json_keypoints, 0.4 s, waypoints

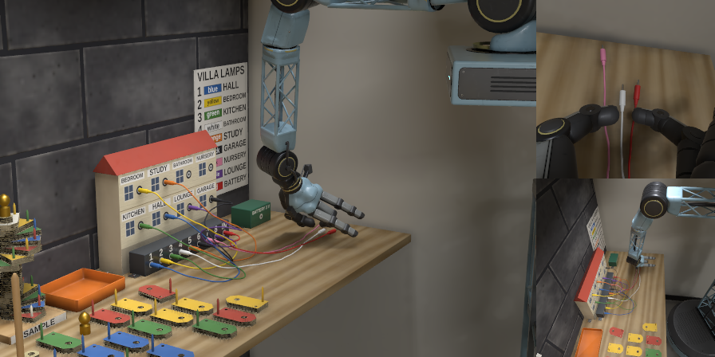R 493 -471 32, -33 -56 -76, -92 38 12, 16, tips 0 -21 158, 30 125 157, 0 19 160, -30 125 156. Base. Camera 233 1792 709, 17 -96 -23, -98 -17 0
{"arm": {"points": [532.1, -404.0, 123.6, 509.3, -478.1, 30.3, 476.3, -464.4, 34.4], "thumb": [0.0, -20.8, 158.3], "index": [30.3, 124.5, 157.0], "middle": [0.0, 18.5, 160.3], "ring": [-30.3, 125.0, 156.3]}, "base": [0.0, 0.0, 0.000]}

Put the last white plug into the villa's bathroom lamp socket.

{"arm": {"points": [525.5, -418.5, 98.7, 503.2, -492.7, 5.3, 470.0, -479.1, 9.4], "thumb": [0.0, -20.7, 158.3], "middle": [0.0, 19.4, 160.5], "ring": [-30.3, 124.9, 156.4]}}
